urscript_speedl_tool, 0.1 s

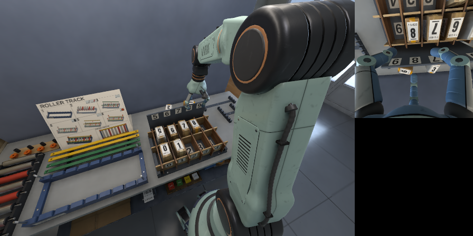R 92 428 504, -3 100 2, -97 -3 24, 80, tips 0 -49 147, 42 24 146, -41 24 146. Base. Head -30 47. Camera 1528, 0 74 68, 100 0 0

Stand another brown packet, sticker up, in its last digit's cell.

speedl(in_tool([-0.114, 0.045, -0.034, 0.00, -0.06, 0.75]), a=5)
rq_move(110)
set_thumb([0.000, 0.000, 0.000])
set_index([0.000, 0.000, 0.000])
set_middle([0.000, 0.000, 0.000])
set_base([0.000, 0.000, 0.00])
set_head([0.00, 0.00])
